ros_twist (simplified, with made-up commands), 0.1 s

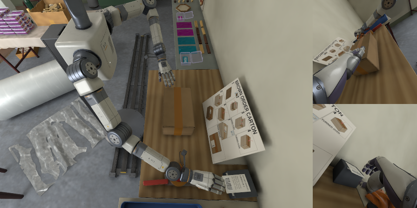R 684 -612 890, 76 -21 -62, 59 -17 79, 29, tips 15 25 124, 21 69 125, 4 69 125, -13 70 122, -28 72 110. L 432 39 911, 8 -27 -96, -28 92 -28, 30, tips 56 -104 74, 27 -144 97, 5 -154 102, -18 -145 97, -40 -123 85. Base. Camera 428 -713 1719, -5 56 -82, 100 2 -5

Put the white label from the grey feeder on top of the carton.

right_twist: {linear: {x: 0.082, y: 0.000, z: -0.028}, angular: {x: -0.01, y: 0.00, z: -0.03}}
right_gripper: {position: 0.029}
right_thumb: {thumb_x: 0.000, thumb_y: 0.000, thumb_z: 0.000}
right_index: {index_x: 0.000, index_y: 0.000, index_z: 0.000}
right_middle: {middle_x: 0.000, middle_y: 0.000, middle_z: 0.000}
right_ring: {ring_x: 0.000, ring_y: 0.000, ring_z: 0.000}
right_little: {little_x: 0.000, little_y: 0.000, little_z: 0.000}
left_twist: {linear: {x: 0.000, y: 0.000, z: 0.000}, angular: {x: 0.00, y: 0.00, z: 0.00}}
left_gripper: {position: 0.030}
left_thumb: {thumb_x: 0.000, thumb_y: 0.000, thumb_z: 0.000}
left_index: {index_x: 0.000, index_y: 0.000, index_z: 0.000}
left_middle: {middle_x: 0.000, middle_y: 0.000, middle_z: 0.000}
left_ring: {ring_x: 0.000, ring_y: 0.000, ring_z: 0.000}
left_little: {little_x: 0.000, little_y: 0.000, little_z: 0.000}
cmd_vel: {linear: {x: 0.000, y: 0.000}, angular: {z: 0.00}}
